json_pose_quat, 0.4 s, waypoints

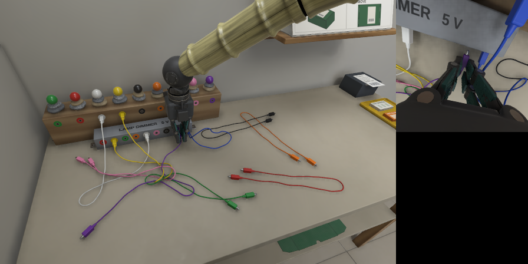R 779 -447 846, 0 0 -100, -50 -86 0, 11. Base. Camera 371 -55 1351, 48 -58 -66, -75 -66 4
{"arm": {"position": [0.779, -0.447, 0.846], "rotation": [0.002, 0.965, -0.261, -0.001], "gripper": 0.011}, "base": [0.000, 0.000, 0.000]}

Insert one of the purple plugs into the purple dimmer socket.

{"arm": {"position": [0.792, -0.450, 0.846], "gripper": 0.000}}
